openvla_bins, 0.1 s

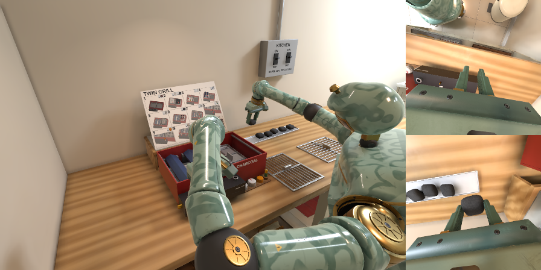R 289 -85 1228, -10 80 60, -84 25 -48, 46. L 20 181 610, 5 90 43, -89 23 -39, 21. Base. Camera 606, -4 -90 -43

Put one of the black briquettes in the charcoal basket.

112 132 113 127 105 115 84 128 128 128 128 128 128 49 128 128 128
